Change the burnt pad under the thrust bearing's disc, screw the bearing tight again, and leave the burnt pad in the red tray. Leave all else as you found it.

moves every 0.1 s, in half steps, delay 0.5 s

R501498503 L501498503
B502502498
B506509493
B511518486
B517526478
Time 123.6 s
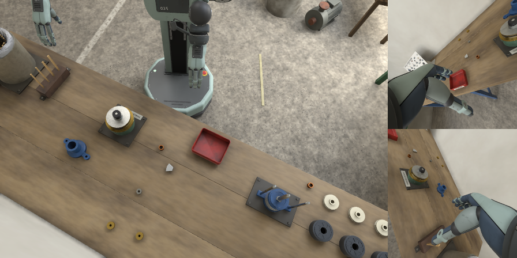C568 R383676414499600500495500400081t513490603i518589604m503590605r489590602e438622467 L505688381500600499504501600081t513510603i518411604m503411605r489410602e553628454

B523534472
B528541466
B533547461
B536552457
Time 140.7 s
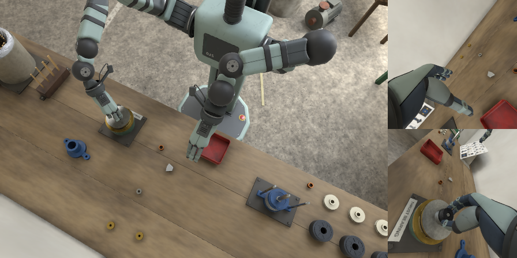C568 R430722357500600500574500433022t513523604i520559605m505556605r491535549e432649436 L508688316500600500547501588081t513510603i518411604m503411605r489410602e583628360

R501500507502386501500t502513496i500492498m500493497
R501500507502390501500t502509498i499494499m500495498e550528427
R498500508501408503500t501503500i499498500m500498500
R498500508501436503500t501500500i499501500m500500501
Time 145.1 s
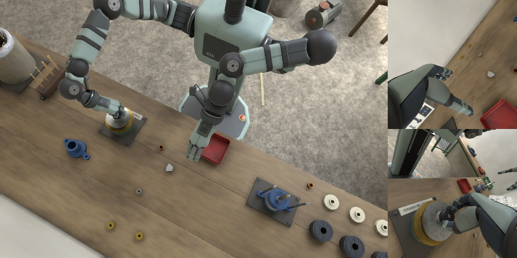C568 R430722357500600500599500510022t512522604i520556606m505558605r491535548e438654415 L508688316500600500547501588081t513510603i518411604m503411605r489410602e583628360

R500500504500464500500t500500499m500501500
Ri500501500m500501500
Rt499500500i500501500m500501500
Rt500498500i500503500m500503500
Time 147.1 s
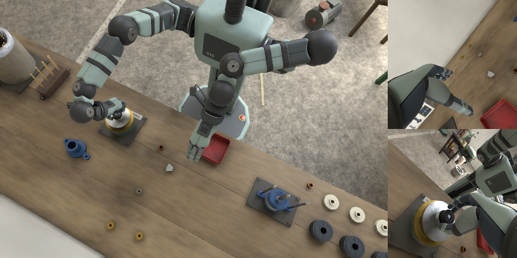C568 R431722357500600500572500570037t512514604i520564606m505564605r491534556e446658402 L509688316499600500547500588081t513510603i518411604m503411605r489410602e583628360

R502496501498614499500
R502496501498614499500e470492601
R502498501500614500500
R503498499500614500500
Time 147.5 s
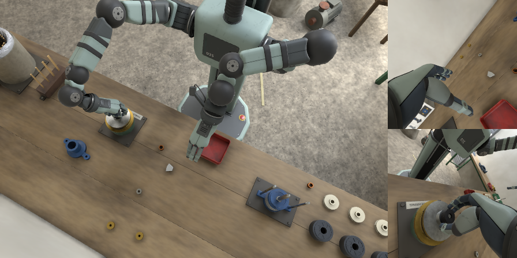C568 R430722357500600500600500494037t512514604i520564606m505564605r491534556e437652419 L508688316500600500547501588081t513510603i518411604m503411605r489410602e583628360

R503498499500614500500
R503498499500614500500
R503498499500616500500
R503498499500616500500t500502500i500497500m500498500e540458455
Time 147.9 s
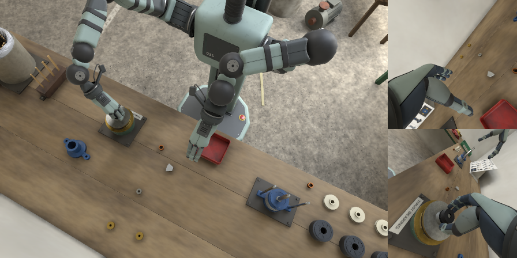C568 R430722358500600500571500429037t512514604i520564606m505564605r491534556e432649436 L508688316500600500547501588081t513510603i518411604m503411605r489410602e583628360

R501500498500614500500t500505500i500493500m500495500
R501500498500612500500
R503500499499592502500t500504500i500495499m500495500
R504500502499566502500t500504500i499499499m500496500
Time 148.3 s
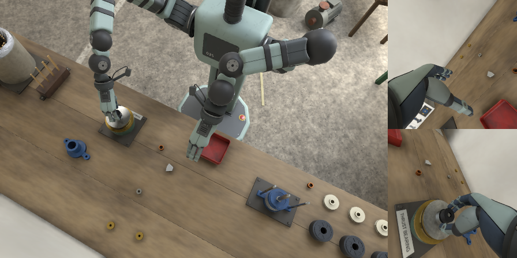C568 R430722358501600501485501401037t512514604i520564606m505564605r491534556e434644446 L508688316500600500547501588081t513510603i518411604m503411605r489410602e583628360

R503498504498522499500t500501500i499498500m500499500
R500498504498478499500t502521494i498487497m500489496r500500499
R500498504500434500500t506540479i497475491m500479489r500500497
R501498503500402500500t507546470i496471487m499475486e427538589
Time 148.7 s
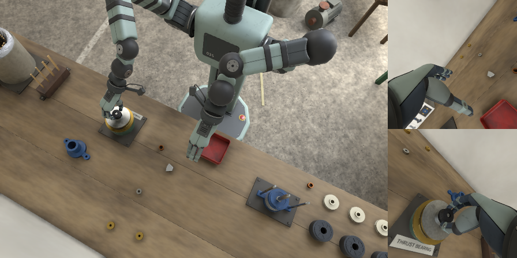C568 R430722357500600501425500434028t512518604i521559606m505559605r491534556e443637434 L508688316500600500547500588081t513510603i518411604m503411605r489410602e583628360

R502496501500386500500t506540477i496475489m498479489
R502496501500382500500t505533483i496479492m497482491r500500498
R502494501499384502500t507525489i493484494m500487494r500500498
R507494499497384501500t509516495i490488496m503494498r500500498
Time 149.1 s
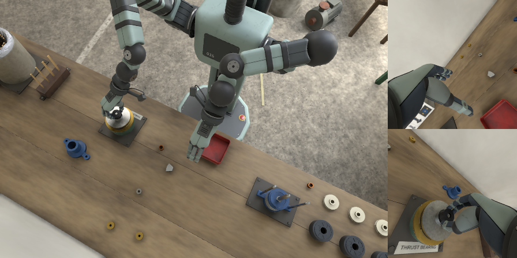C568 R430722357500600500422500438022t513522604i520558606m505557605r491534555e447635428 L509688316499600500547501588081t513510603i518411604m503411605r489410602e583628360

R509494500499382502500t508507498i493489497m503498499r500500498
R511494501500384500500t506503499i495490497m503500500r500500498
R512494504502384501500t504501500i496491498m502502501r500501498
R513496506502382501500t503500500i497492498m502503501r500501498
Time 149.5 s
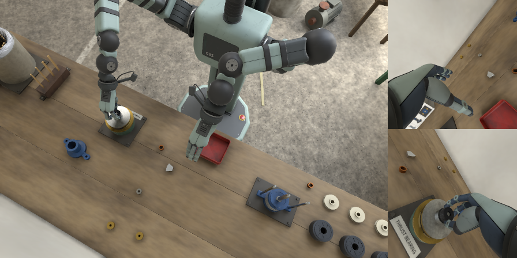C568 R430722358500600501490501401015t508526602i527556605m502553604r491534552e434644446 L508688316500600500547501588081t513510603i518411604m503411605r489410602e583628360

R511496510500382500500i497493499
R504498509500384500500t504507499i498492498m501498499r500501500
R502502505502386501500t504516495i498490497m500493497
R501504503502386501500t504527490i498484495m500487495
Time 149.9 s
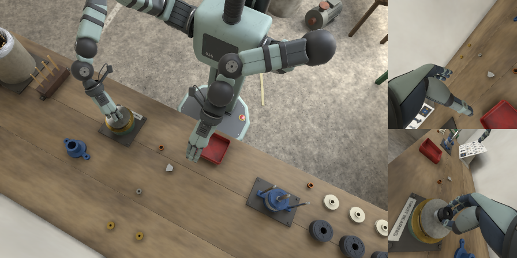C568 R429722356500600500566500425021t512523603i522559606m504554604r492534549e431649441 L508688315500600500547500588081t513510603i518411604m503411605r489410602e583628360

R500502504501384503500t504533485i498481493m500484493r500500499e552534410
R502502505501390503500t503527490i499484495m500487495
R502502505502410501500t501509498i500495499m500496499r500500499
R500502504502436501500t500499500i500501500m499501500r500500501
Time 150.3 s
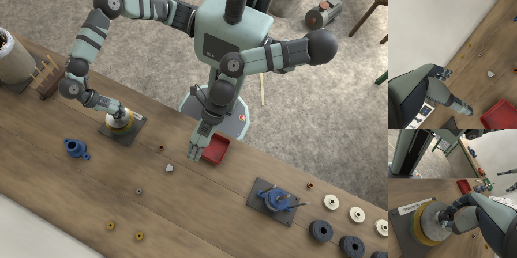C568 R430721357500600499599500510024t513521604i519557605m505558605r491535548e438653416 L509688316499600500547501588081t513510603i518411604m503411605r489410602e583628360

R500504504500480500500i499502500
R500502504500524500500t501500500m500502500
R500502504500568500500t501500500i500502500
R501498503500598500500t501498500i500503500m500504500
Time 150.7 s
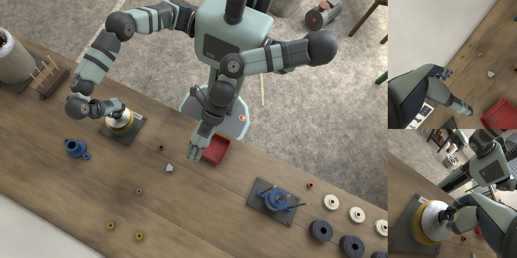C568 R431721357500600500564500577023t513521604i520556605m506557605r491535547e448658401 L509688315499600500547501588081t513510603i518411604m503411605r489410602e583628360

R503496504500612500500t501497500i500504500m500504500
R504496502500614500500
R504496502500614500500t499498500i500503500m500502500r500499503
R504496502500614500500i501502500r500499504
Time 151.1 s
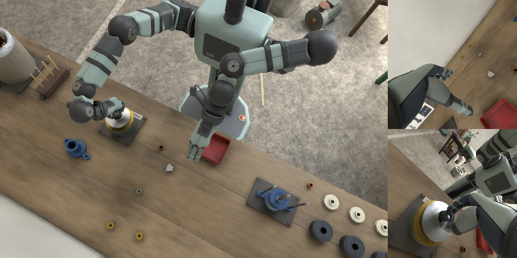C568 R430722357500600500572500569028t513518604i519559605m505559605r491535549e446658403 L508688316500600500547501588081t513510603i518411604m503411605r489410602e583628360

R502496501500614500500t499499500m500501500r500499505e462484602
R503498499500614500500r500499504
R502498501500616500500
R502498501500614500500
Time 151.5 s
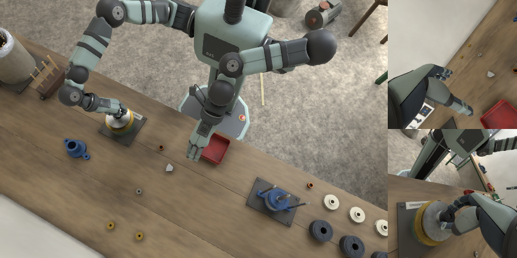C568 R430722357500600500600500505034t514516604i519562605m505563605r491535549e439654414 L508688316500600500547501588081t513510603i518411604m503411605r489410602e583628360

R503498499500614500500
R503498499500614500500
R503498499500616500500
R501498498500614500500t500502500i500498500m500499500
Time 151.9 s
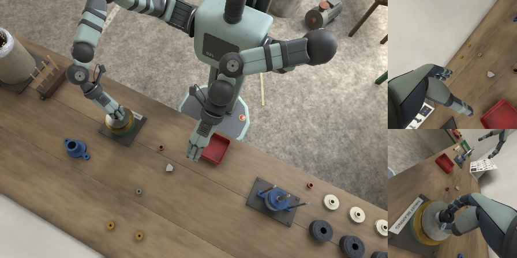C568 R430722357500600501570500429036t513515604i520564605m505564605r492534554e431650436 L508688316500600500547500588081t513510603i518411604m503411605r489410602e583628360

R501500498500614500500t500505500i500495500m500495500e556454423
R503500499500612500500
R504500500499594502500t500504500i500495500m500495500
R504498500497570501500t500504500i500496500m500496500
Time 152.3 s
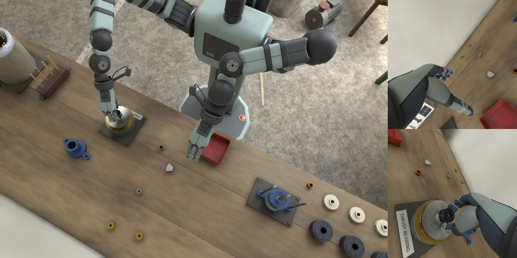C568 R430722358501600501485501401036t513515604i520564605m505564605r492534555e433645446 L508688316500600500547501588081t513510603i518411604m503411605r489410602e583628360

R502500501498538499500t500510498i499495499m500496499
Rt503530488i498485495m500486494r500501498
Rt506543474i497476490m499477488r500500497
R500498504t507544473i497476490m499477488
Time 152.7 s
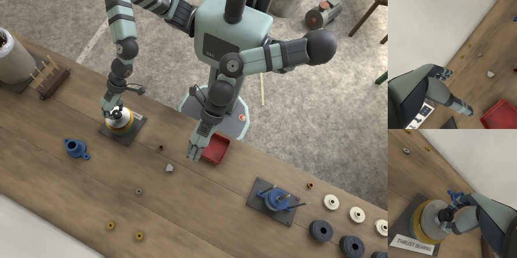C568 R430721357500600501421500439027t513519604i520559605m505559605r492534555e446636430 L508688316500600500547500588081t513510603i518411604m503411605r489410602e583628360

R498498504500498500500i496475490m497475488r500500498
R498498504500484500500t504539478i497478491m496478490r500500498
R498498504500464500500t503533484i496483494m498482493r500500498
R498498504500430500500t502526490i493490497m499486495r500500498
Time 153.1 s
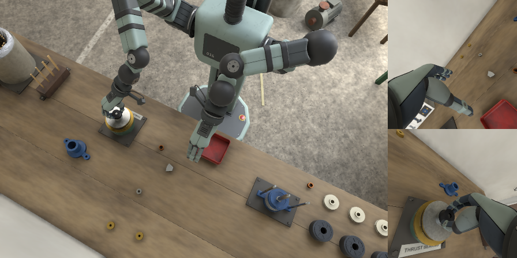C568 R431722357500600500412500453021t513523604i520557605m507558605r492534553e449635425 L508688316500600500547501588081t513510603i518411604m503411605r489410602e583628360

R497496505500402500500t501518494i495493498m501490497r500501498e425538592
R497496505499386502500t499511497i498495499m501493498r500501498
R498496504499382502500t497507498i498495499m501495498r500501498
R499496502497382501500t496505499i498496499m501496499
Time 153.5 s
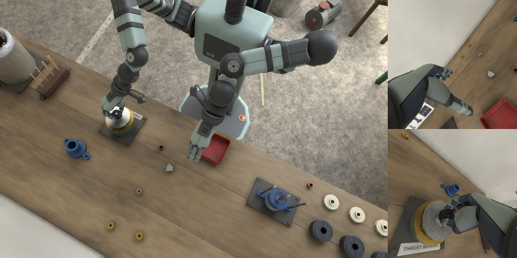C568 R431722357500600500416500447019t514524604i525553604m504557605r492534551e448635426 L509688316499600500547501588081t513510603i518411604m503411605r489410602e583628360

R499496502497384501500t496503499i498497499m501496499r500501499
R499496502497382501500t497505499i499496499r500501500
R499496502499382502500t497509498i499494499m500493498
R499498502500382500500t498516495i499491497m500490496
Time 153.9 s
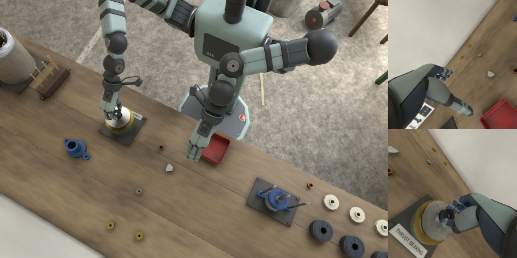C568 R431722357500600501479501402022t516523604i521557605m505558605r492535548e433644445 L508688316500600500547501588081t513510603i518411604m503411605r489410602e583628360

R499498502498382499500t499519494i499489497m499488495
R499498502498382499500t499518494i499491497
R501498503497382501500m500489496r500500499
R502498501497384501500
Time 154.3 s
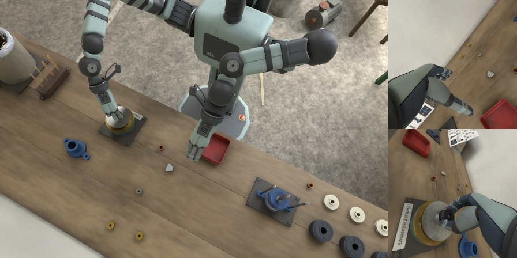C568 R431722357500600501549500413023t514522604i520557605m505558606r491536548e430648445 L508688316500600500547501588081t513510603i518411604m503411605r489410602e583628360

R502500501499382502500
R501500503500384500500
R503500504500388500500t500514496i499494498m500492497e553528426
R503500504500410500500t500505499i500498500m500497499
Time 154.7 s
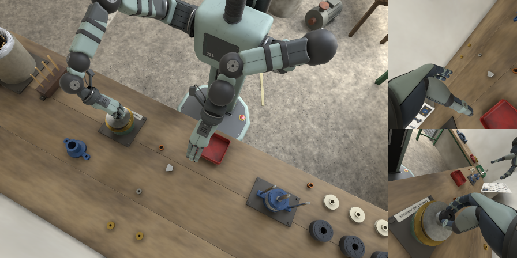C568 R430722357500600500599500489021t514523604i520556605m505558605r491536548e436652421 L508688316500600500547501588081t513510603i518411604m503411605r489410602e583628360

R503500504501438503500t501500500i500501500m500501500
R503500504500480500500i500501500
R503500504500522500500t499500500i500502500m500502500
R501500503500568500500
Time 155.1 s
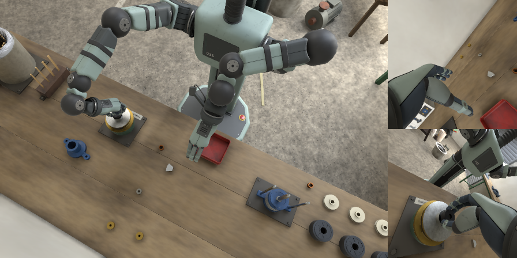C568 R430721357500600500575500567022t513522604i520555605m506557605r492536547e446657403 L508688316500600500547500588081t513510603i518411604m503411605r489410602e583628360

R501498503500598500500t499499499i500503500m500503500
R503496504500612500500t500495499i500506500m500505500r500499503
R503496504500616500500t500494500i499506500m500505500r500498505
R503496504500614500500m500503500r500498505
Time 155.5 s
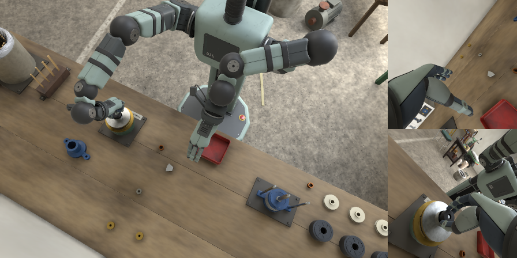C568 R430721357500600500561500579026t514519605i521557605m506559605r492536547e449658400 L509688316499600500547501588081t513510603i518411604m503411605r489410602e583628360

R502496501498614499500t500499500r500499505
R502496501498614499500r500500504
R502496501500614500500m500499500e467496602
R502496501500614500500
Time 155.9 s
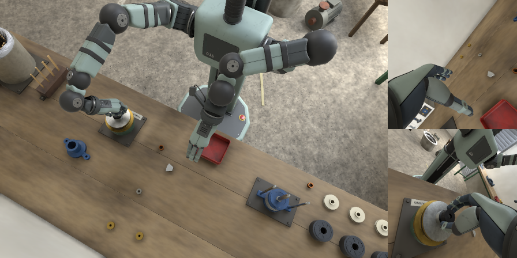C568 R430721357500600500599500515035t513516604i520562605m506564605r492535549e439653414 L508688316500600500547501588081t513510603i518411604m503411605r489410602e583628360

R503498499500614500500
R503498499500614500500
R503498499500616500500
R503498499500616500500
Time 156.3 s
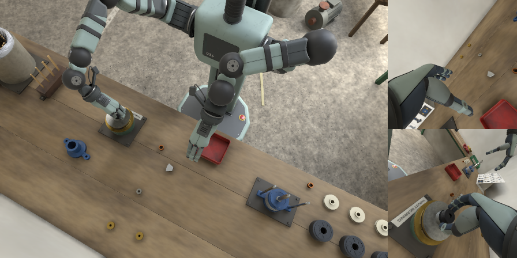C568 R430721357500600500578500437037t513515604i520564605m506565605r492534555e431650436 L508688316500600500547500588081t513510603i518411604m503411605r489410602e583628360

R501500498500616500500i500499500m500498500
R501500498500614500500t500504500i500496500m500495500e555452422
R503500499500612500500
R503500499500592500500i500496500m500495500
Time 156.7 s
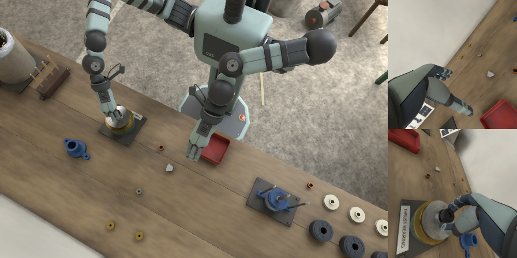C568 R430721358501600501516501401037t513515604i520564605m506564605r492534555e430649447 L508688316500600500547501588081t513510603i518411604m503411605r489410602e583628360

R503498499499566502500t500503500i500496500m500496500
R501498503498522499500t499503501i500496501m499500500
R503498504498478499500m500501500
R500498504500432500500t500499500i500499500m500498499
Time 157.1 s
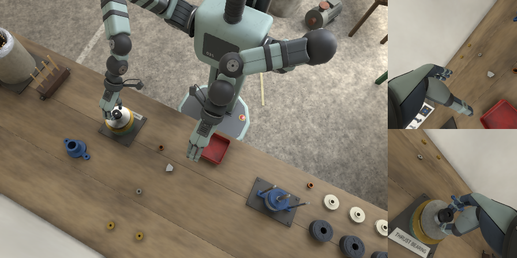C568 R430721358500600501438501421032t513516604i520562605m506561605r492534555e438640440 L508688316500600500547501588081t513510603i518411604m503411605r489410602e583628360

R500498504500402500500t502522493i499488496m500487495r500500499
R501498503500388500500t505539480i497478491m499478490r500500497e425556592
R502496501499384502500t505542476i497476490m499477489
R502496501497382501500t504539479i497477491
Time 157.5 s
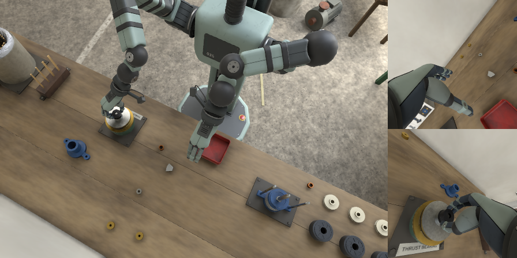C568 R430721357500600500416500446027t513519605i520559606m505559606r492534555e447636427 L509688315499600500547500588081t513510603i518411604m503411605r489410602e583628360

R502496501497384501500t503536482i497478492m500480491r500500498
R502496501500384500500t501531486i497483494m501482493r500500498
R502496501500384500500t499524491i498486496m502486495r500500498
R502496501500384500500t497516495i500490498m503490497r500500498
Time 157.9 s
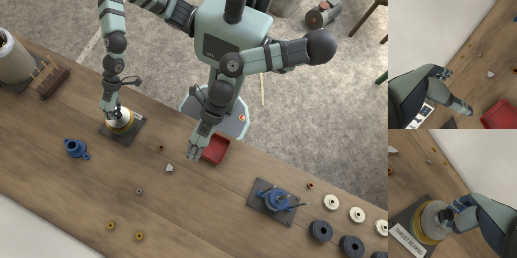C568 R430722357500600501479501402021t514523604i520557605m504557605r492534553e432645446 L508688316500600500547501588081t513510603i518411604m503411605r489410602e583628360

R503496504499384502500t496511496i499493498m502492497r500501498
R503498504499384502500t496508498i499494499m501494498r500501498
R503500504500384500500t497505499i499495499m501494498r500501498
R503500504500386500500t498504499i499497499m501495498r500501499
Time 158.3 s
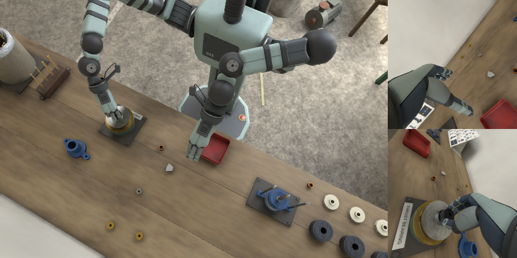C568 R430722357500600501559500419021t515523604i520557605m503556605r492534550e430650442 L508688316500600500547501588081t513510603i518411604m503411605r489410602e583628360

R502500505500386500500t499505499
R502500505500386500500t500509498i499496499m500494498
R501500503502388501500e555526425
R503500504502408501500t500503500i500499500m500498500
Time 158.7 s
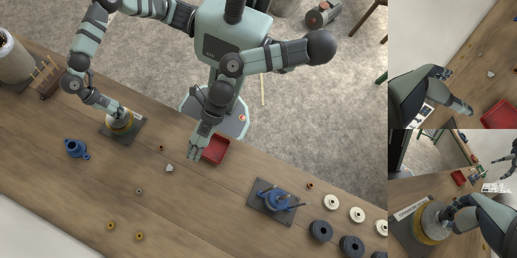C568 R430721357500600500599500490024t512521604i520557606m505557606r492535548e436652421 L508688316500600500547501588081t513510603i518411604m503411605r489410602e583628360

R503500504500434500500t500499500i500501500m500501500
R502500505500464500500i500501500
Rt499500500i500502500m500502500
Rt499500500i500502500
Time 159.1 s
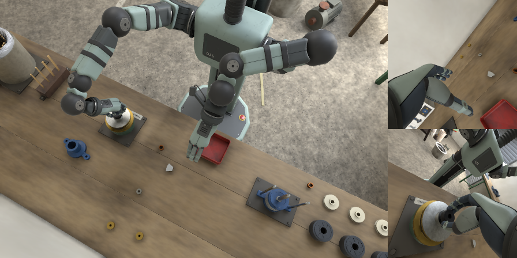C568 R430721357500600500575500567024t511521604i519557605m505557605r492536548e446657403 L508688316500600500547501588081t513510603i518411604m503411605r489410602e583628360

Rt500498500i500504500m500503500
Rt500496500i500505500m500506500r500499502
Rt501495499r500499504
Rt501498500m500503500r500498505
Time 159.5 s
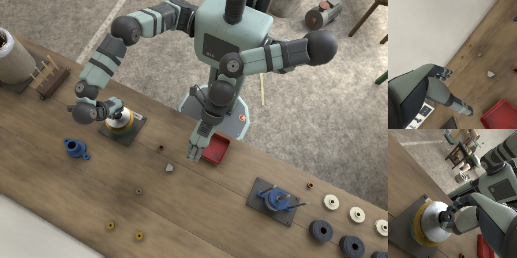C568 R430721357500600500550500586028t512518605i520558605m505558606r492536548e451657399 L508688316500600500547501588081t513510603i518411604m503411605r489410602e583628360

R501500503500504500500t501500500i500501500r500499505
R501500503500518500500
R502498501500538500500r500500502
R502498501500572500500
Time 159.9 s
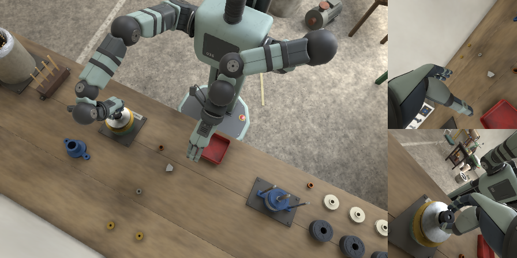C568 R430721357500600500551499586035t511515605i520562605m505563606r492535549e451657399 L508688316500600500547501588081t513510603i518411604m503411605r489410602e583628360

R501498503500600500500r500500501
R502496505500614500500
R503496504500614500500
R504496502500614500500
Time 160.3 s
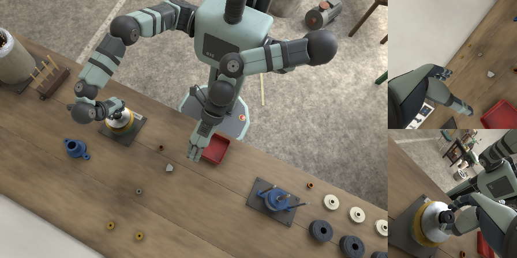C568 R430721357500600501558499581037t512514604i520564605m505565606r492534554e450657399 L508688316500600500547501588081t513510603i518411604m503411605r489410602e583628360

R502496501500614500500
R502496501500614500500e460492607
R502496501499614502500
R502496501499614502500
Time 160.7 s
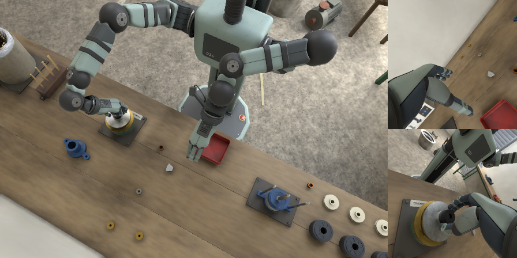C568 R430721357500600500599500513037t512514605i520564605m505565606r492534555e439653415 L508688316500600500547501588081t513510603i518411604m503411605r489410602e583628360

R503498499500614500500
R503500499500616500500
R501498498500616500500e508484520
R503498499498614499500
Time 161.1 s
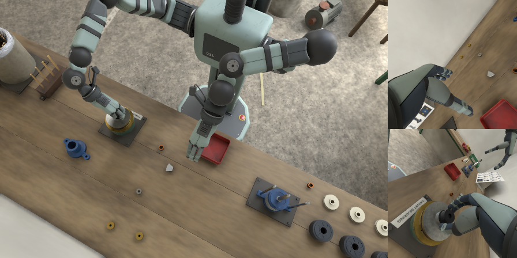C568 R430721357500600501583500444037t512514604i520564605m505565606r492534555e432650431 L508688316500600500547500588081t513510603i518411604m503411605r489410602e583628360

R503500499500614500500t500502500i500498500m500497500
R503500499500616500500t500505500i500495500m500494500
R503498499500610500500t500505500
R503500499499592502500t500505500i500495500m500494500
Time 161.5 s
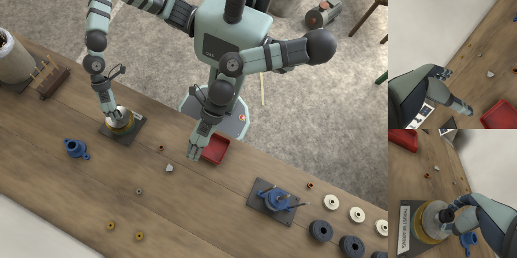C568 R430721358500600501503501400037t512514604i520564605m505565606r492534555e430648448 L508688316500600500547501588081t513510603i518411604m503411605r489410602e583628360

R502500501499562502500t500504500i500501500
R501498503498518499500t501507498i500497499m500495498
R501498503499474497500t503524492i499488497m499488495r500500498e473512527
R500498504500428500500t505536483i498481494m499482491
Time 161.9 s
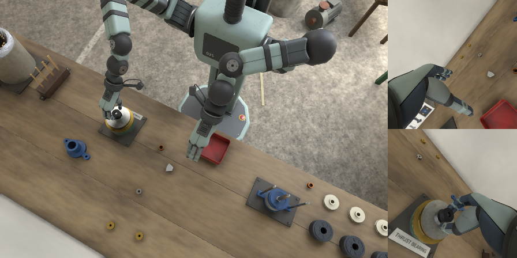C568 R430721358500600501437501423031t512517605i520561605m505561606r492534555e437641440 L508688316500600500547501588081t513510603i518411604m503411605r489410602e583628360

R501496503499398502500t504536481i498481493m499481490r500500497
R502494501499386502500t503530487i498482495m500483493
R502494501500386500500t503531486i497481494r500500498
R503494499499384502500t502529487i497482494r500500498
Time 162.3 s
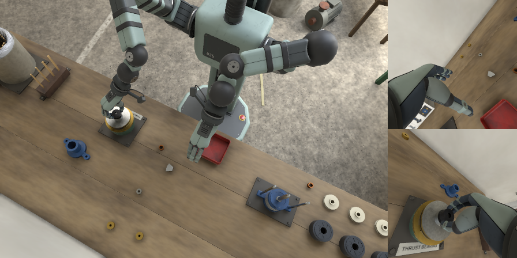C568 R430721357500600500418500442023t513522604i520558605m505557605r492534555e445637429 L509688316499600500547501588081t513510603i518411604m503411605r489410602e583628360

R504494500499382502500t502525490i498485495m500486494r500500498
R505494503499382502500t501518494i498489497m500490496r500500498
R505496503499382502500t500513496i498491498m500492497r500501498
R505496503500384500500t500509498i498493499m500494498r500501498
